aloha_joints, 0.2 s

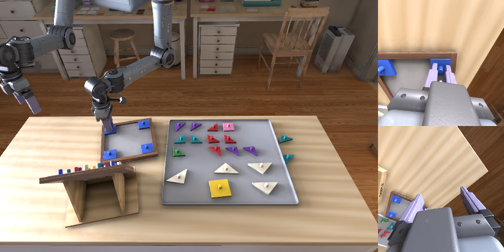R joints 35 -10 -20 74 10 -110 22, 581 -50 209, 0 0 -100, -16 -99 0, 94. L joints -1 0 -13 98 -4 -97 -45, 417 155 40, 0 0 -100, -88 -48 0, 20. Torso joints 644. Camera 952 838 788, -64 -34 -69, -45 89 -1
[-0.018, 0.001, -0.225, 1.706, -0.065, -1.687, -0.782, 0.21, 0.613, -0.181, -0.348, 1.290, 0.177, -1.927, 0.383, 1.00, 0.644]

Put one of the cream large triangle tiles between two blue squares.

[-0.021, -0.001, -0.218, 1.733, -0.067, -1.711, -0.787, 0.21, 0.613, -0.181, -0.348, 1.290, 0.177, -1.927, 0.383, 1.00, 0.644]
